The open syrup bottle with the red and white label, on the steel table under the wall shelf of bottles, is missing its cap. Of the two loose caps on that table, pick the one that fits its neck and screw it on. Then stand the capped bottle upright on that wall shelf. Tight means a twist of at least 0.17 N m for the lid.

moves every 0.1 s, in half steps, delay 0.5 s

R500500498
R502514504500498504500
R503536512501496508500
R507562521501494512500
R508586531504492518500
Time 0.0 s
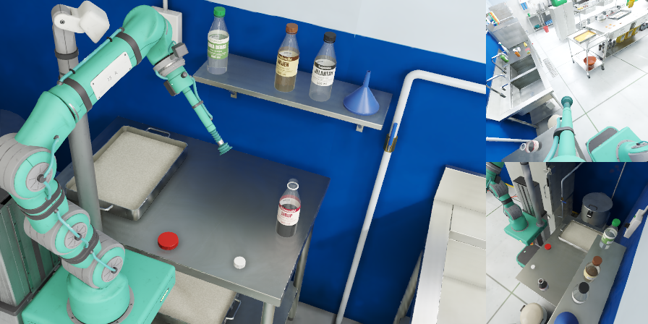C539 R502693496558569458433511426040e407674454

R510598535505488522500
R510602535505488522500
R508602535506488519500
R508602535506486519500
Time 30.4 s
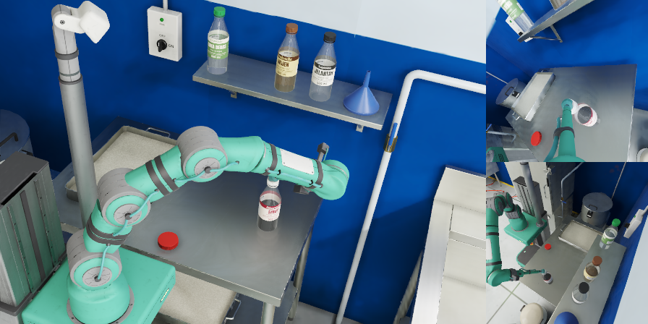C539 R539784583457556570589540523040e488701502

R496518513507500505500
R495524521507500509500
R494526529505504511500
R494528535502510514500
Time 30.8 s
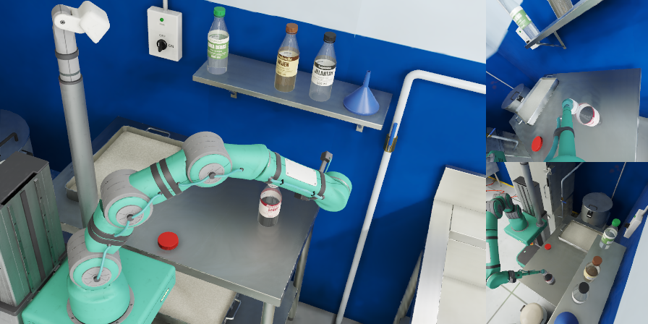C539 R539784583455550574588541526040e491703501

R494530537502516516500
R494530535506520517500
R494530529510524519500
R493530523513524521500
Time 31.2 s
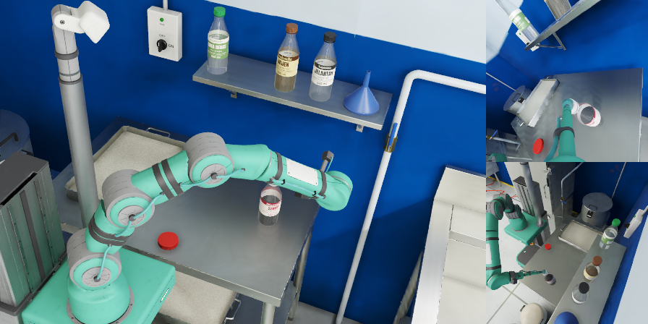C539 R540784585454548574586544525040e492705502

R492530515517524520500
R491530509519522520500
R489530505514514516500
hold
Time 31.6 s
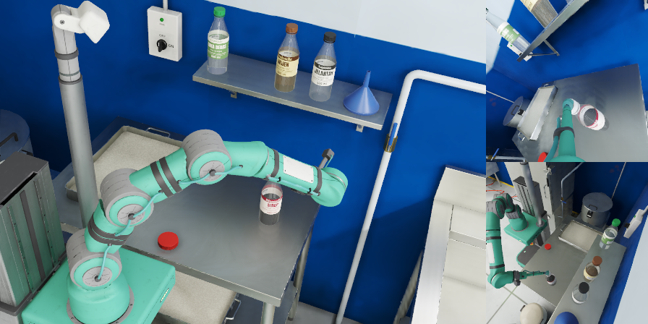C539 R541784592460547579585552512040e491704504

hold
hold
R484526504522502513500
R486520502536500518500
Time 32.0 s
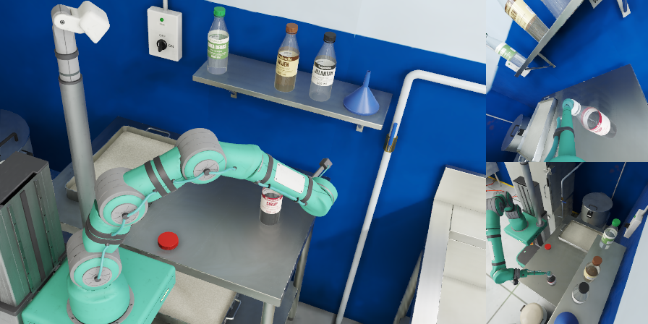C539 R542783594470539587581558502040e488702502

R488518499541500519500
R490516501543500521500
R490516499545500521500
R492516499543500519500
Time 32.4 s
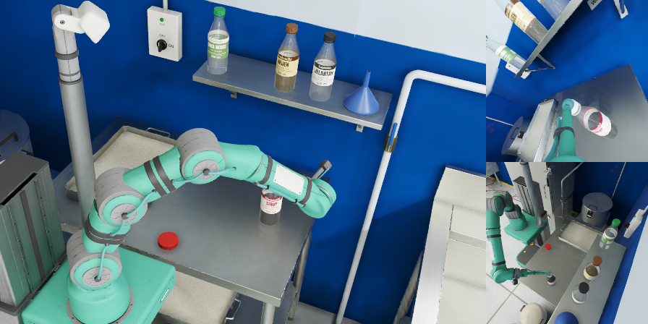C539 R542783594470537588581559503040e488702502

R492520499530500512500
R490522501515500508500
hold
hold
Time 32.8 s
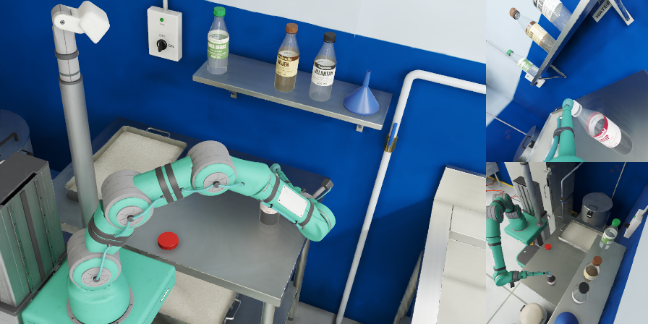C539 R542781593468511594575564518040e494710501

hold
hold
hold
R500508500486498498500
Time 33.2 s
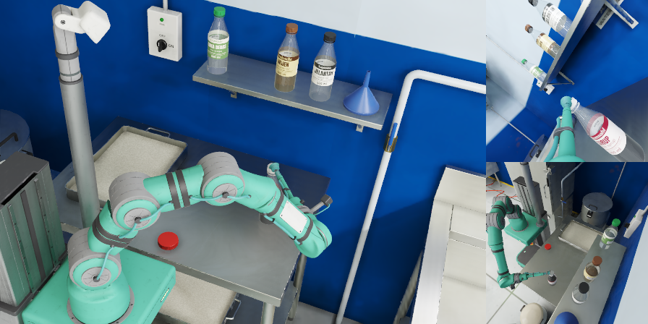C539 R541782593468495595571565527040e499718502

R504508498469498496500
R504508498467500492500
R501510496469502490500
R501514496468500488500
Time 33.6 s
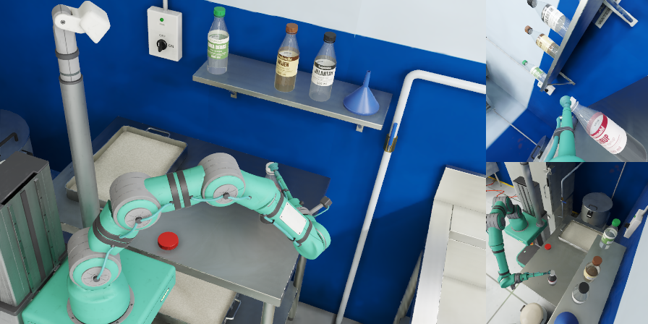C539 R541783593468493595569566528040e500719502

R501514496466500488500
R500516498466500488500
R496514500468500488500
R496514499466500488500
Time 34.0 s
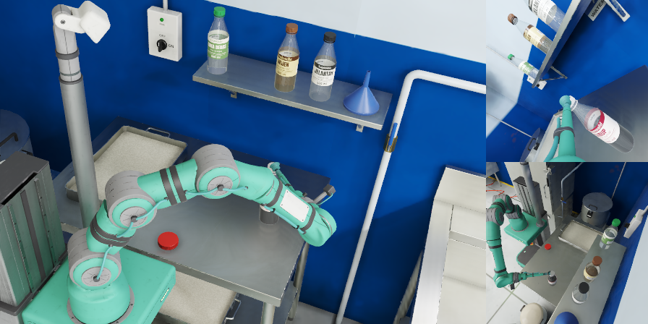C539 R542783593468514594572568515040e496712501

R496512499466500488500
R496512500466500488500
R498512498466500488500
R498512496466500488500
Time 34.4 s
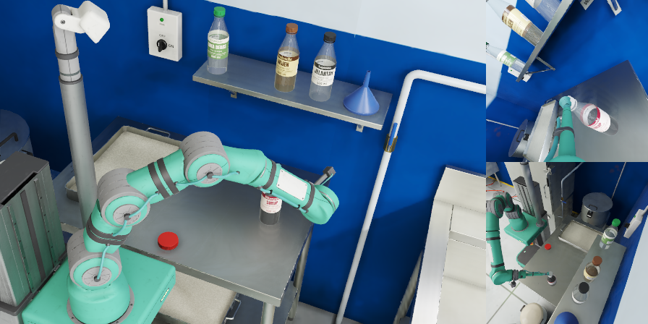C539 R543785593470538587577563499040e490704501

R498514496466500488500
R498514496466500488500
R497512494466500488500
R497512494464500488500
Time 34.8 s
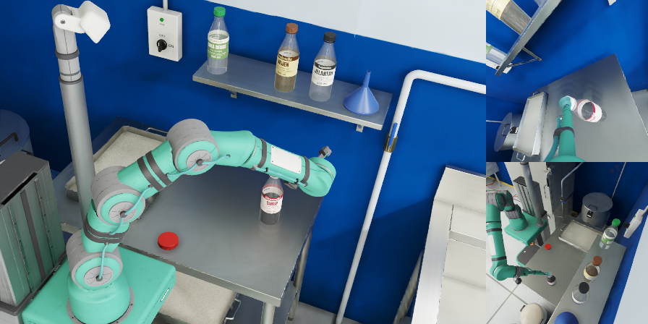C539 R543786592474561575582554484040e483697503

R499512494464500488500
R499512494467498490500
R499512492467498490500
R499512490464500488500
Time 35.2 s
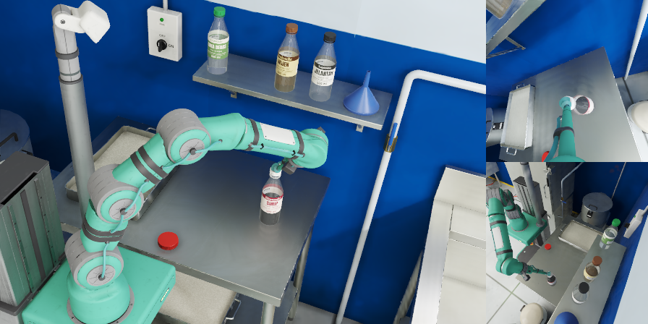C539 R543787592480580557587541472040e478693507

R499512490466502488500
R499512492475502493500
hold
hold
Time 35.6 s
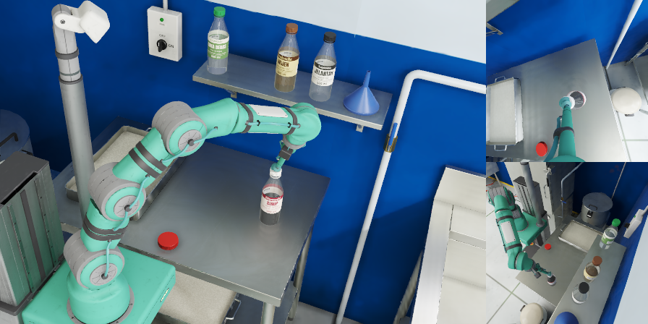C539 R543788592487593536590526464040e475692513

R497514492
hold
R497514492
R499516488
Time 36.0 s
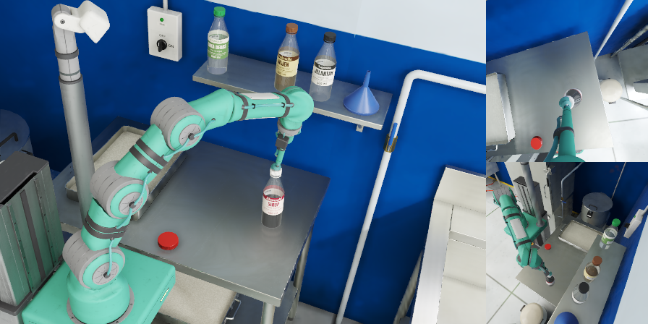C539 R544787591493598520591514460040e474693518

R502516482492502499500
R503518477490504497500
R505520477485502496500
R503522479479500495500
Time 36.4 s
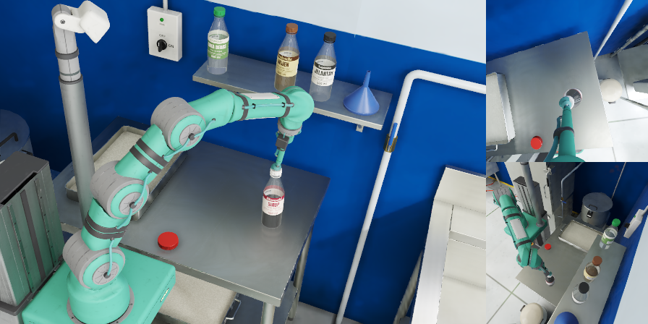C539 R544787591493598520591514460040e474693518

R502524482471500492500
R502524484467500490500
R501528488465500490500
R498532486465500490500
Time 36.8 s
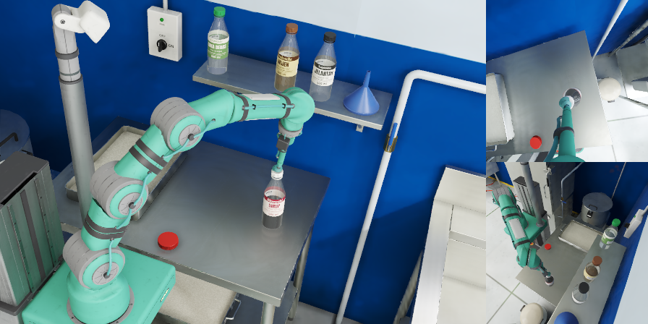C539 R545787589494598519590513459040e474692518

R496532486469500490500
R497532488477500495500
hold
hold
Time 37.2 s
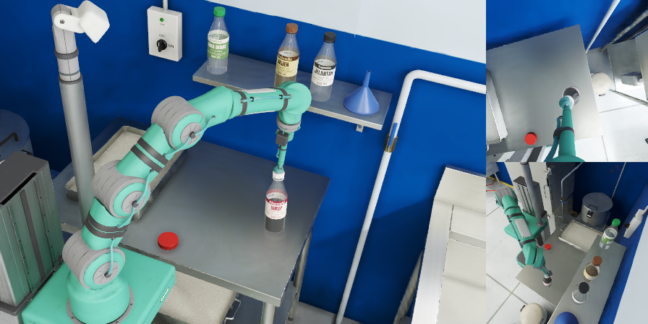C539 R546787587499600505591503458040e474694521

hold
R499524488
R497520492500500502500
R494510501511500505500
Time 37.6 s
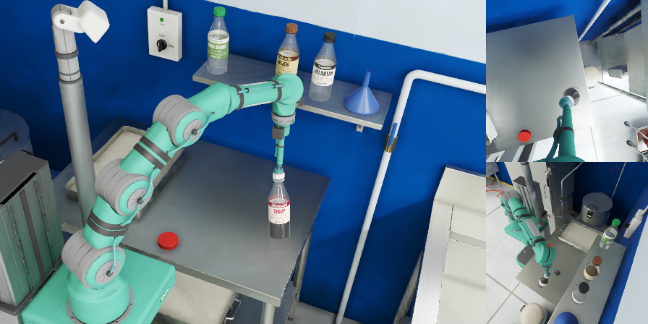C539 R546789587504599490590492458040e474697528

R491498505519500508500
R491484507526500511500
R491474507528500511500
R491472507528500511500
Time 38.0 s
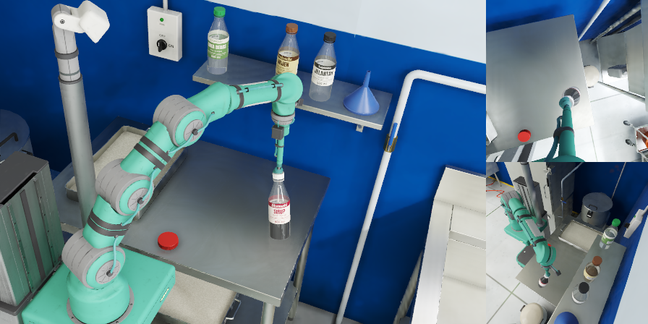C539 R546789587504599490590492458040e474697528

R493476507525500509500
R495484505521500505500
R496492502514500502500
hold
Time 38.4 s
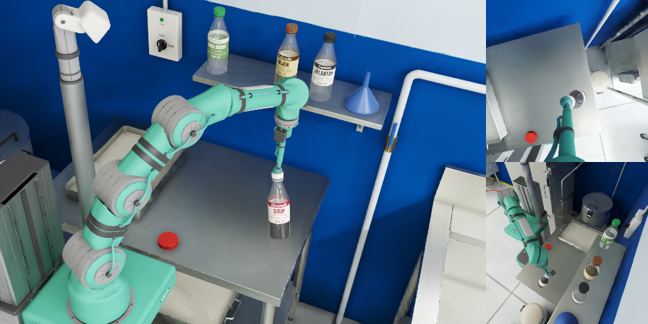C539 R545786589498600506591505458040e474694523

R498500498502500502500
R496506500
R496514500
R496522502498500498500
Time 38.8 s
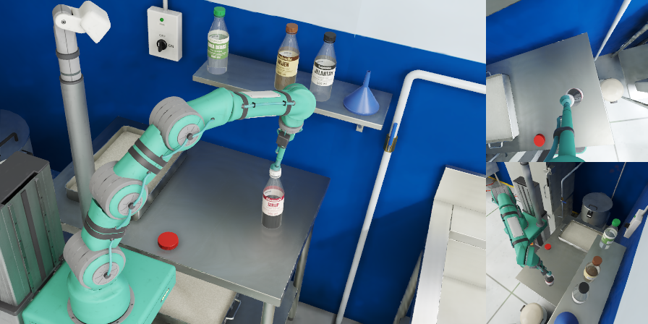C539 R543783590492597523590517460040e473691517

R496524500496500499500
R496522499494500499500
R496518499
hold
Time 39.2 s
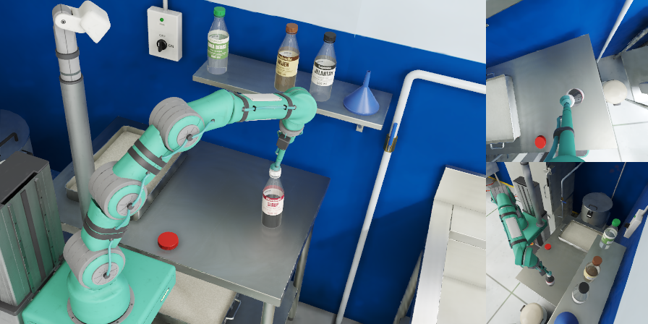C539 R543784591491596526590519460040e473691516

hold
R495514493509496509500
R495514489519492520500
R494516487521490526500
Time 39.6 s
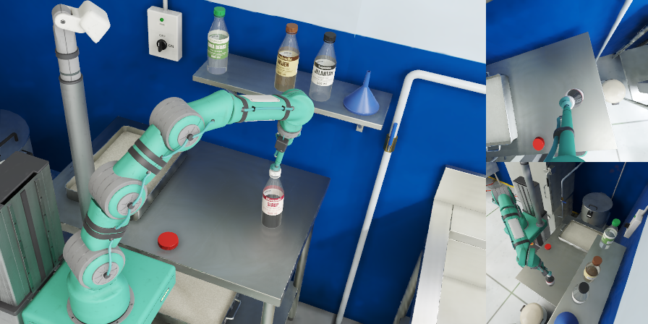C539 R543787591492597523590517460040e474692517

R493516489520490528500
R489516493520488530500
R488516498518488532500
R486516498518488532500
